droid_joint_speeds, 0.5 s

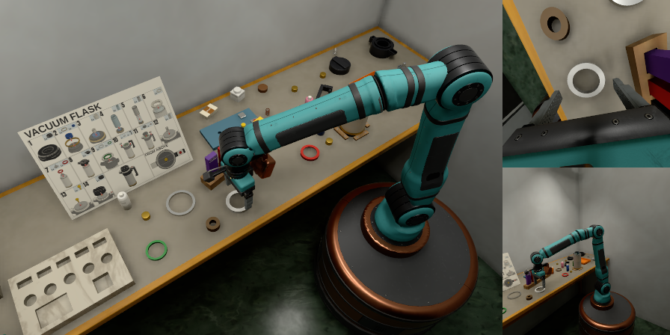R joints -71 5 108 0 68 154, 267 587 54, 0 -1 -100, 99 12 0, 96. Camera -294 839 1017, 53 -28 -80, -46 -89 1

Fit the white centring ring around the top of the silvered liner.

[0.00, 0.03, 0.08, 0.00, -0.12, 0.00, 0.13]
